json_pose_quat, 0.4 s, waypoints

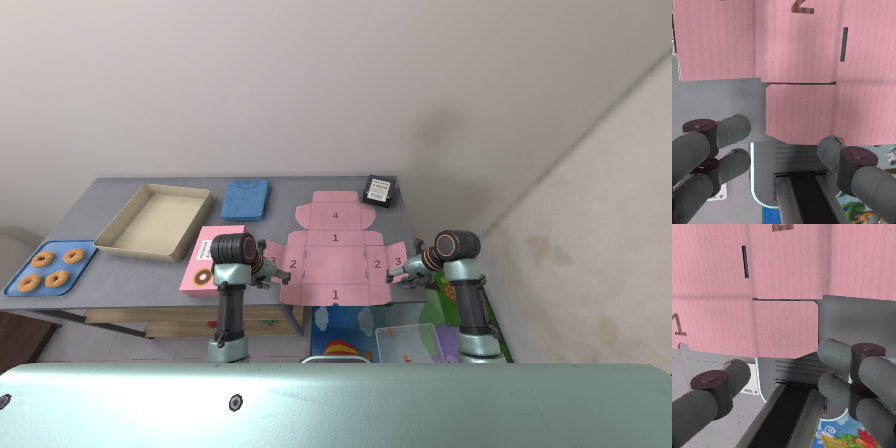R 370 -180 106, 0 34 -94, 0 -94 -34, 40, tips 0 -29 146, 12 28 147, -12 29 147. L 369 193 98, 6 -16 -99, -2 -99 16, 40, tips 0 29 145, 12 -28 147, -12 -28 147. Base. Head 0 55. Camera 120 13 761, 58 -1 -82, 0 -100 1
{"right": {"position": [0.370, -0.180, 0.106], "rotation": [0.175, -0.985, -0.001, 0.000], "gripper": 0.040, "thumb": [0.000, -0.029, 0.146], "index": [0.012, 0.028, 0.147], "middle": [-0.012, 0.029, 0.147]}, "left": {"position": [0.369, 0.193, 0.098], "rotation": [0.080, 0.996, -0.006, 0.029], "gripper": 0.040, "thumb": [0.000, 0.029, 0.145], "index": [0.012, -0.028, 0.147], "middle": [-0.012, -0.028, 0.147]}, "base": [0.000, 0.000, 0.000], "head": [0.000, 0.958]}

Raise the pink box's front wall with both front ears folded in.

{"right": {"position": [0.369, -0.176, 0.059], "rotation": [0.175, -0.985, -0.001, 0.002], "index": [0.012, 0.029, 0.147]}, "left": {"position": [0.369, 0.199, 0.057], "rotation": [0.179, 0.984, -0.001, 0.002], "index": [0.012, -0.027, 0.146]}}
